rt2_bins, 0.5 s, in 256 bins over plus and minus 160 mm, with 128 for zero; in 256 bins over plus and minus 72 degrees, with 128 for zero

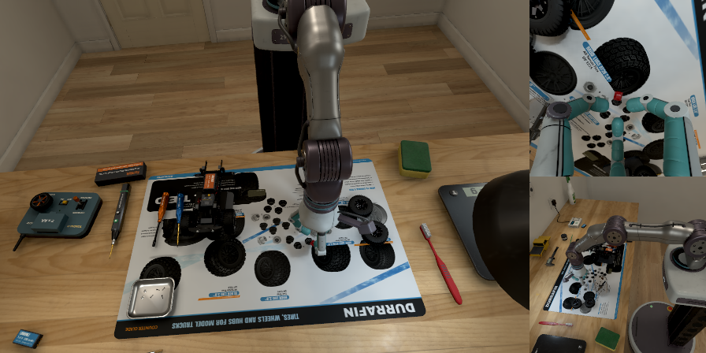R 555 1 35, 4 0 -100, 51 -86 2, 24, tips 0 -19 111, 16 9 111, -16 9 111. Camera 840 -84 610, -62 -2 -79, 5 100 -6

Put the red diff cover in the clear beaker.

0 129 127 108 129 128 107 203 128 128 128 128 128 128 128 128 128
